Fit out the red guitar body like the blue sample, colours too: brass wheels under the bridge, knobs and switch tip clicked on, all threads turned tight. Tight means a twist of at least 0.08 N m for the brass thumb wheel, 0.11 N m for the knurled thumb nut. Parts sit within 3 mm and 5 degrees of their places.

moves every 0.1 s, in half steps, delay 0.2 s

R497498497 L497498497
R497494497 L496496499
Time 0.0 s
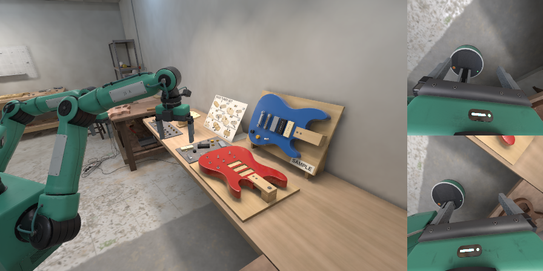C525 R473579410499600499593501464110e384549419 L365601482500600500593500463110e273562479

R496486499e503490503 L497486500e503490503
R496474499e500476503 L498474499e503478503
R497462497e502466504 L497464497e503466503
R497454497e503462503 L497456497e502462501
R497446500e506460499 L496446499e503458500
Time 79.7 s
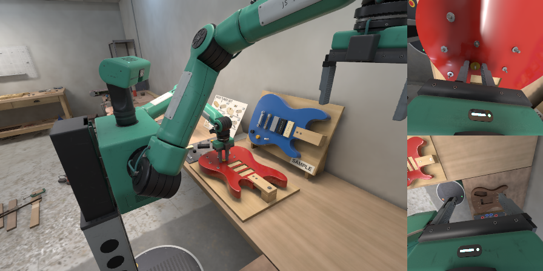C525 R570534334499600500549501413110e508504397 L523648480501600500584499554029e465565548

L498498499500390500500
L498498499500390500500e502486494
L497498500500390500500
L497498500500390500500
L497498500500390500500e502482491
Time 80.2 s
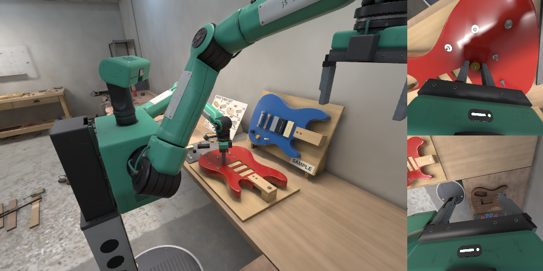C525 R570534334499600500549501413110e508504397 L523648480501600500497500600029e466562546

L497498500500390500500
L497498500500390500500
L498498499500390500500
L498498499500390500500e504478485
L497500500500398500500
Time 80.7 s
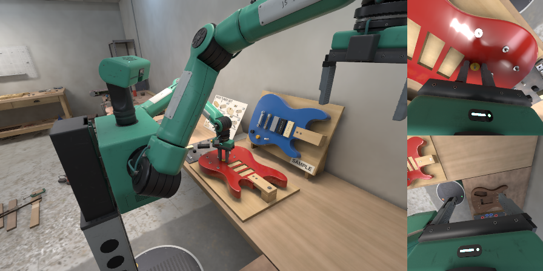C525 R570534334499600500549501413110e508504397 L523648480501600500413501549029e466557544

L497498500500436500500
hold
hold
L499498502500500500500
L497498500500500500471
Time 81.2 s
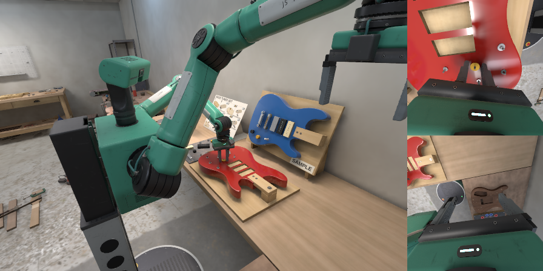C525 R570534334499600500549501413110e508504397 L523648480501600500402501481029e466553542

hold
hold
hold
L498498499500508500500
L500498500500546500500
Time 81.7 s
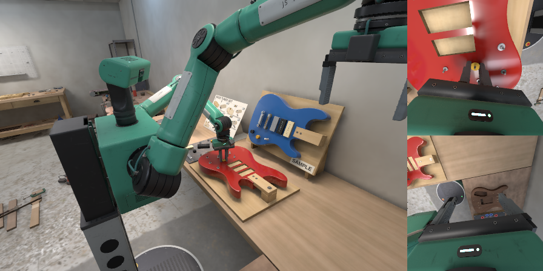C525 R570534334499600500549501413110e508504397 L523648480501600500402501481020e466553542

L499498502500586500500
L497498500501606498500
L497498500501610498500e501518508
L497498500500610500500
L498498499500612500500
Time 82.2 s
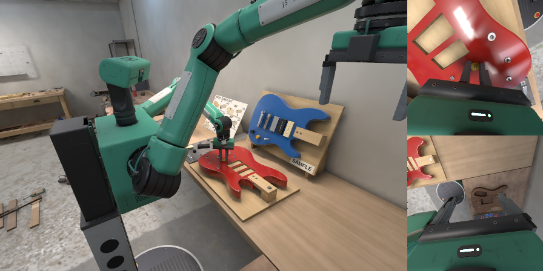C525 R570534334499600500549501413110e508504397 L523648480501600500406501535020e466556544

L498500499500612500500e499518507
L497500500500610500500
L499498502500610500500
L497498500500610500500
L497498500500610500500e501516506
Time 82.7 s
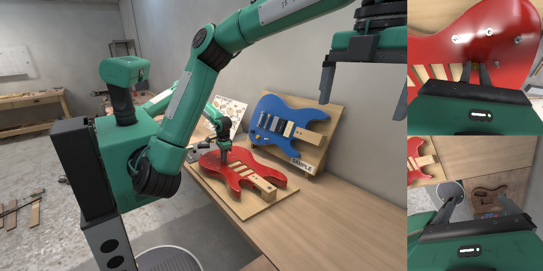C525 R570534334499600500549501413110e508504397 L523648480501600500482500598020e466561546

L498498499498612499500
L498498499498612499500
L497500500500610500500e500514503
L497498500500610500500
L497498500500610500500
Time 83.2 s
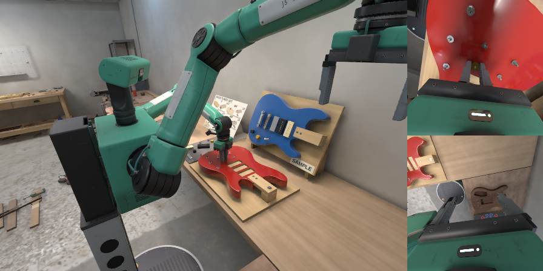C525 R570534334499600500549501413110e508504397 L523648480501600500576499565020e465566548

L497498500500612500500e500510503
L497500500500612500500
L498498499500610500500
L498498499500610500500
L499498502501612498500e502510501
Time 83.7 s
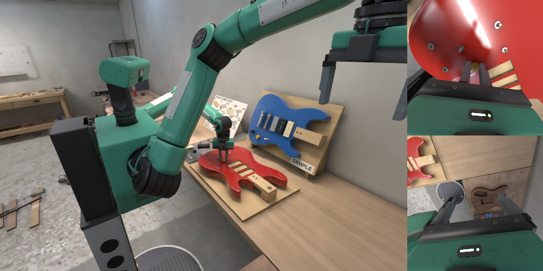C525 R570534334499600500549501413110e508504397 L523648480501600500595499467020e465568549

L497500500501604498500
L497500500500564500500
L497498500500524500500
L498498499500504500500
L498498499
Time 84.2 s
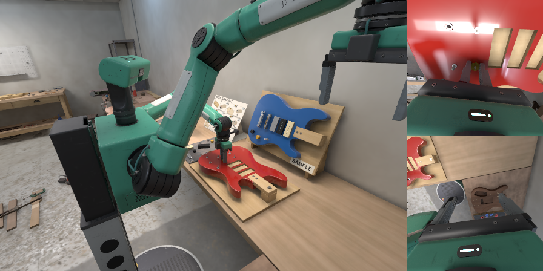C525 R570534334499600500549501413110e508504397 L523648480501600500534500406020e465571550

hold
L497496500
L497496500
L497496500
hold
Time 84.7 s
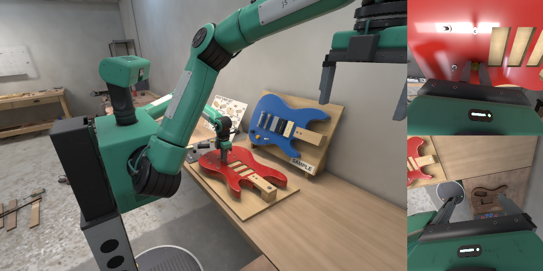C525 R570534334499600500549501413110e508504397 L523648480501600500532500405020e465571550

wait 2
L497494500500454500500e501490496
L497490500500408500500
L498490499500390500500
L498490499500390500500
L497490500500390500500e501482496
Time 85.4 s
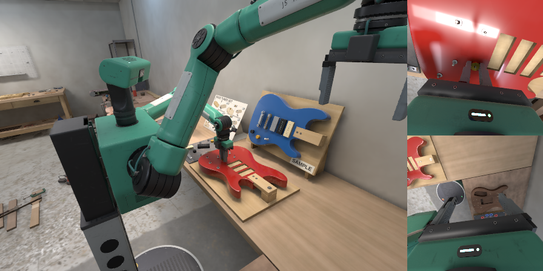C525 R570534334499600500549500413110e508504397 L523647480501600500562500421020e465569549

L497488500498390499500e499478494
L498488499498390499500
L497490500500388500500
L497490500500388500500
L497490500500390500500e501478493
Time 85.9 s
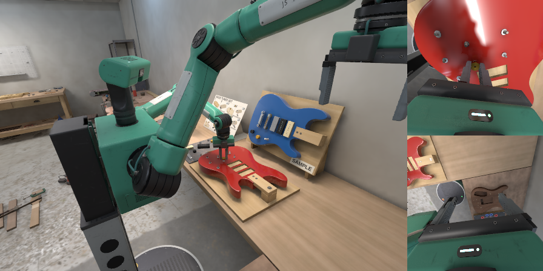C525 R570534334499600500549501413110e508504397 L523645480501600500599499512020e464564548

L499488502500390500500e500474490
L497488500500390500500e500476490
L498490499500388500500
L498490499500388500500
L497490500500390500500
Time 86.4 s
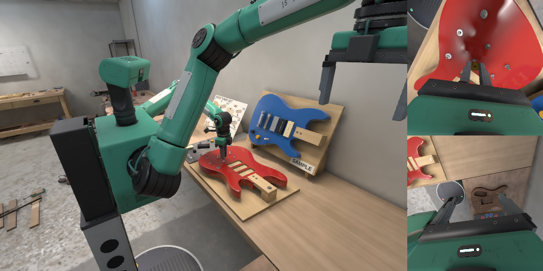C525 R570534334499600500549501413110e508504397 L523642480501600500540500592020e464558547

L497488500500390500500e499474489
L497490500500390500500e501472486
L498488499500390500500e500468484
L497490500500388500500
L497490500500388500500
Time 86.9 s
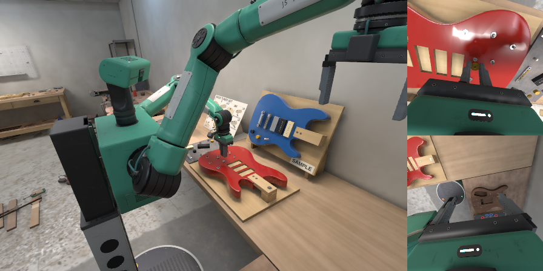C525 R570534334499600500549501413110e508504397 L523640480501600500441501581020e464552544

L497490500500390500500
L497488500500398500500
L497492500500434500500
hold
hold
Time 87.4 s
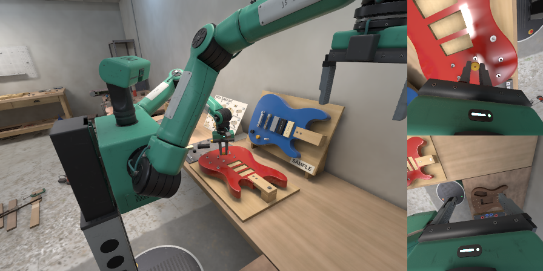C525 R570534334499600500549501413110e508504397 L523637480501600500400501492020e463543540

hold
L497498500500500500500
hold
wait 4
L497510500
L497522500
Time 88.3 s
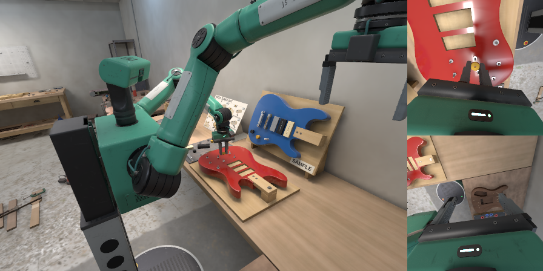C525 R570534334499600500549501413110e508504397 L523637480501600500402501481020e463542539

L497530500
L497530500
L498522499
L497512500
L497508500
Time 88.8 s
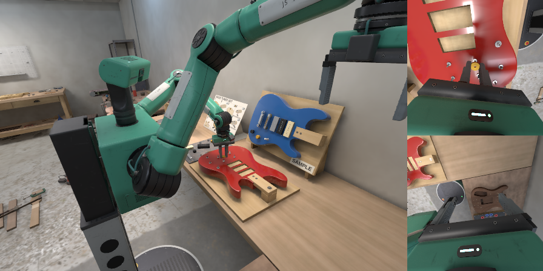C525 R570534334499600500549501413110e508504397 L523643480501600500402501481020e465545539

L497506500
L497504500
hold
hold
hold
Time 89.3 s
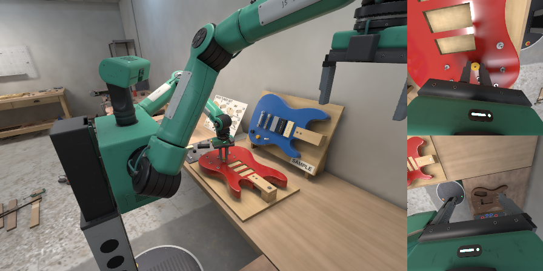C525 R570534334499600500549501413110e508504397 L523646480501600500402501481020e466547539

L497502500
L497506500
L497510500
L499508502500506500500
L499504502500546500500e505514504
L498500499500586500500
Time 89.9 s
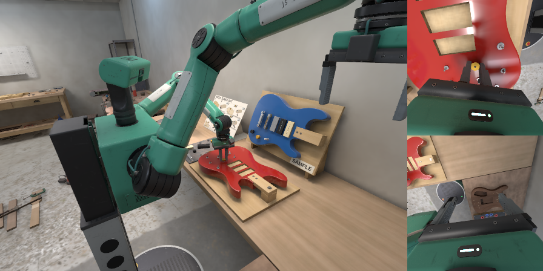C525 R570534334499600500549501413110e508504397 L523647480501600500402501481020e466548539

L497498500500606500500
L499498502500610500500
L500498500500610500500e501524511
L498498499500608500500
L497500500500610497500
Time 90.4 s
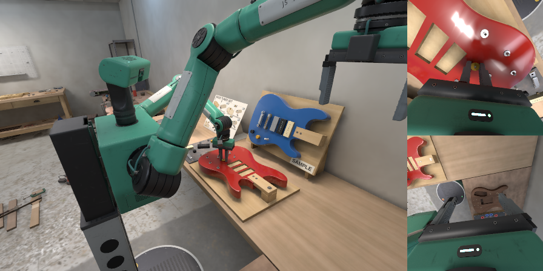C525 R570534334499600500549501413110e508504397 L523648480500600500415500553020e466553542

L497500500498610499500
L498500499500610500500e501516506
L500498500500610500500
L498498499500610500500
L498498499498610499500
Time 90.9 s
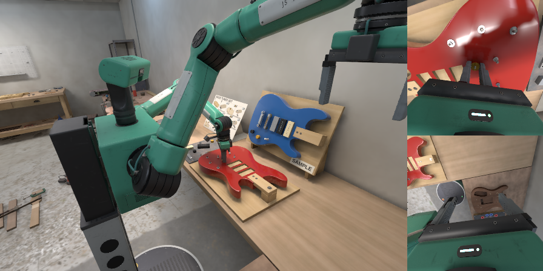C525 R570534334499600500549501413110e508504397 L523648480501600500501500600020e466558545

L498498499498610499500e501516506
L498498499500610500500
L498498499501610498500
L498498499498610499500
L498498499498608499500e499514504
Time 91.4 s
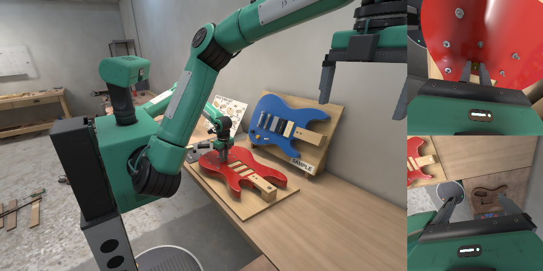C525 R570534334499600500549501413110e508504397 L523648480500600500587500550020e466563547

L497500500500610500500
L497498500500610500500
L497498500500610500500e500514503
L497498500500610500500
L496500499500610500500
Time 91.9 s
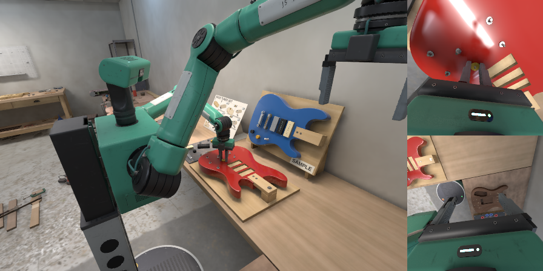C525 R570534334499600500549501413110e508504397 L523648480501600500588499452020e465567548

L497500500500610500500e502510501
L497498500500610500500
L497498500500610500500
L497498500500602500500
L497498500500564500500
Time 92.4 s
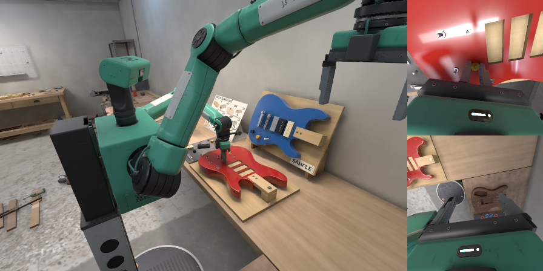C525 R570534334499600500549501413110e508504397 L523648480500600500504500400020e465570549

hold
hold
hold
L497498500500502500514
hold
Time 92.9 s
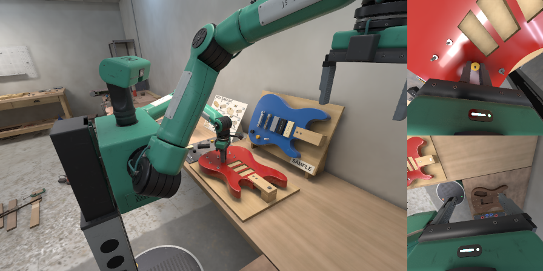C525 R570534334499600500549501413110e508504397 L523648480500600500456500410020e465572550

hold
hold
L498498499501474498500e503492497
L500498500501430498500
L500496500500402500500
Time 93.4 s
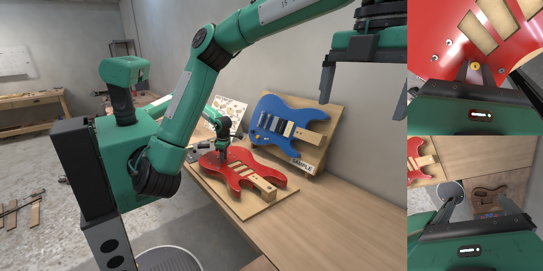C525 R570534334499600500549501413110e508504397 L523648480500600500455500411034e465572550

L497498500500392500500e501488496
L497496500500390500500
L498494499498392499500
L498496499498392499500e501492498
L497498500500390500500
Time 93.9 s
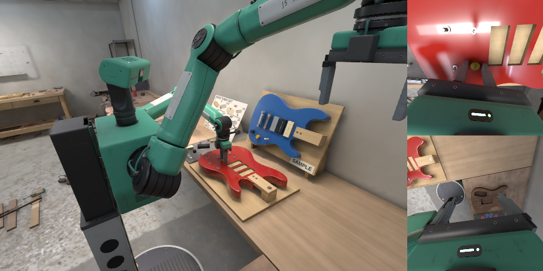C525 R570534334499600500549501413110e508504397 L523648480500600501538500407034e465568549

L497496500500390500500e502486494
L497496500500390500500
L497494500500392500500
L497496500500392500500e502488494
L497496500500390500500
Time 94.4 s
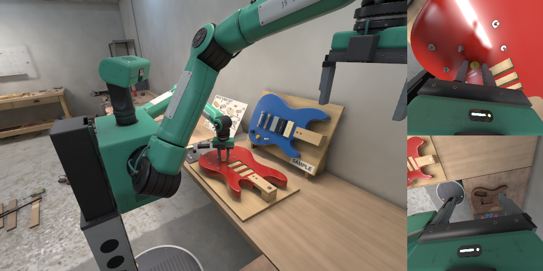C525 R570534334499600500549501413110e508504397 L523647480501600500599499484034e465565548

L498496499500390500500e501480493
L498496499500390500500
L497496500501390498500
L497496500501392498500
L497496500500392500500e502482491
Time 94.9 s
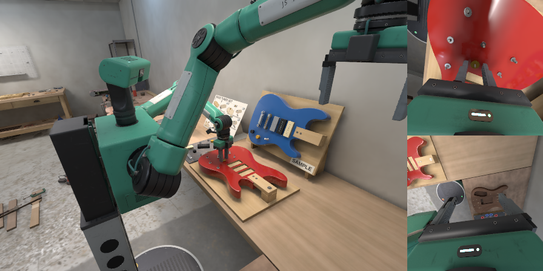C525 R570534334499600500549501413110e508504397 L523646480500600500565500576034e465560546

L498496499500390500500
L500496500500390500500
L497496500501416493500e499474489
L497496500508458481500
L499496502517488470500
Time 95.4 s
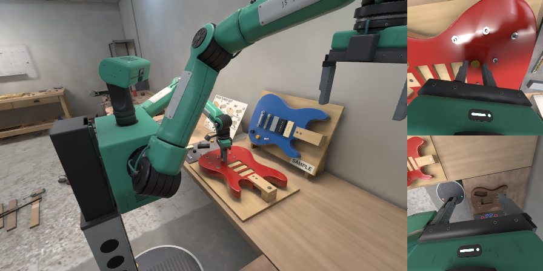C525 R570534334499600500549501413110e508504397 L523646480500600500469500595034e465555544

L499496502523500459500
L500494500527502452500
L500496500528500450500
L502496501528500450500
L502494501527500452500
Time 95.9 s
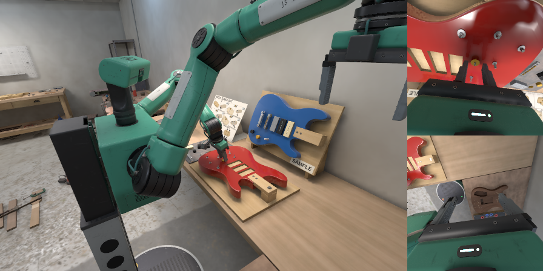C525 R570534334499600500549501413110e508504397 L523645480530594517452500588034e465544538

L500494500523500457500
L499496502519500461500e538518467
L498496499513500475500
L498496499506500489500
hold
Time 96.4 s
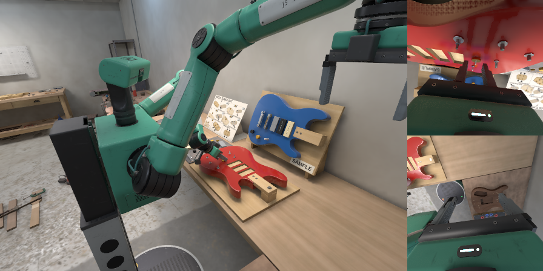C525 R570534334499600500549501413110e508504397 L524644480564568535452500588034e474545529

hold
hold
hold
hold
hold
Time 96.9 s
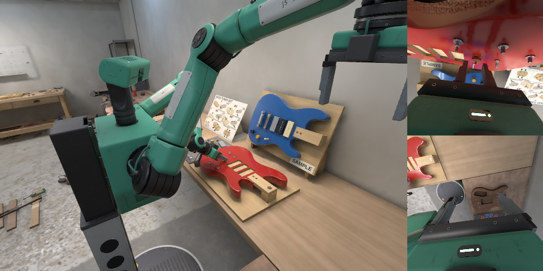C525 R570534334499600500549501413110e508504397 L524644480567564537452500588034e476546527

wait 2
L497506500
L497512500500500497500
L497512500
L496510502500500500500
hold
L497500500
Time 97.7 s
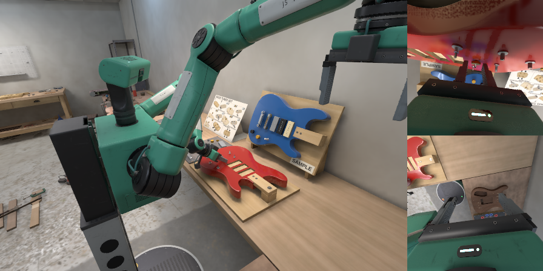C525 R570534334499600500549501413110e508504397 L524646480568564537452501588034e477548527

L498500499
hold
hold
hold
L497498500500500500466
hold
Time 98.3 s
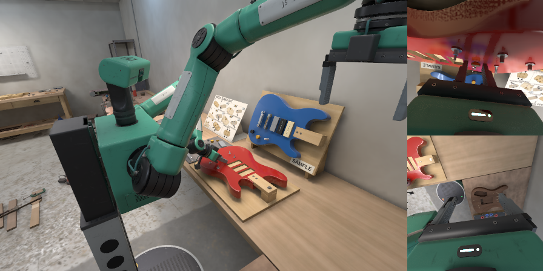C525 R570534334499600500549501413110e508504397 L524647480568564537452500588034e477549527

hold
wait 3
L499494502
L499488502
L497482500
L497476500
